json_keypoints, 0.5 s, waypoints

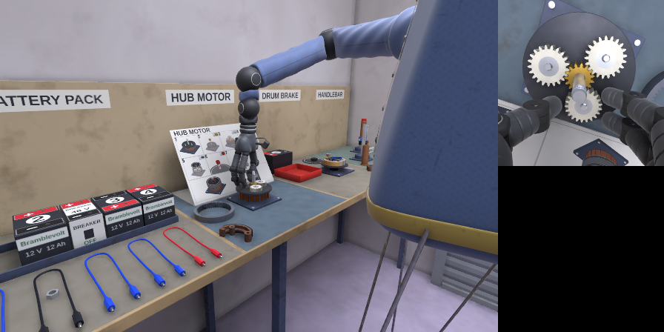R 666 -221 82, 6 2 -100, -9 100 1, 45, tips 0 -33 176, 15 32 178, -15 36 178. Base. Camera 89 565 386, 56 -79 -25, -82 -58 -2
{"arm": {"points": [659.0, -223.7, 201.6, 669.3, -253.7, 81.4, 663.3, -188.8, 82.4], "thumb": [0.0, -33.5, 176.5], "index": [15.2, 32.3, 178.3], "middle": [-15.2, 36.2, 178.2]}, "base": [0.0, 0.0, 0.000]}

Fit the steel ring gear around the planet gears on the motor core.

{"arm": {"points": [661.4, -165.1, 238.9, 675.0, -230.8, 118.1, 662.3, -94.3, 120.2], "thumb": [0.0, -71.2, 176.8], "index": [15.2, 69.4, 178.7], "middle": [-15.2, 70.2, 178.5]}}
